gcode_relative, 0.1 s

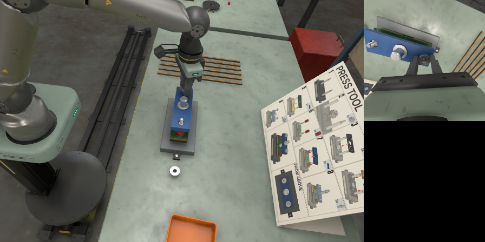R 570 93 127, 0 0 -100, -38 93 0, 31. Base. Camera 558 -449 649, 2 61 -79, 99 9 9

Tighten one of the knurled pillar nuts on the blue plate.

G91 G1 X0.0 Y0.0 Z0.0 A0.0 B0.0 C6.1 S0.7
